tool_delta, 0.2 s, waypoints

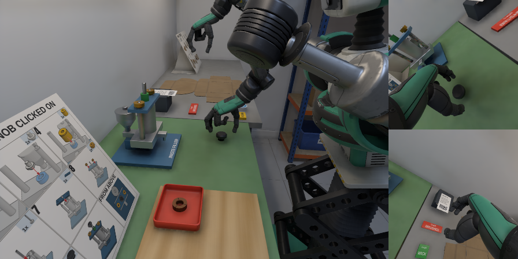R 27 142 984, -1 100 0, -96 -1 27, 42, tips 15 18 124, 24 76 126, 6 75 125, -10 40 66, -21 39 60. L 108 378 746, 0 100 1, 99 0 -11, 69, tips 15 -5 124, 24 -88 125, 6 -89 125, -10 -40 66, -21 -39 59. Base. Camera 422, 1 46 89, 100 -2 0

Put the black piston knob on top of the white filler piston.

R500500500t500500500i500500500m500500500r500500500l500500500 L498499514500500500479t500487500i500513500m500512500r500500499l500500500 B500500500
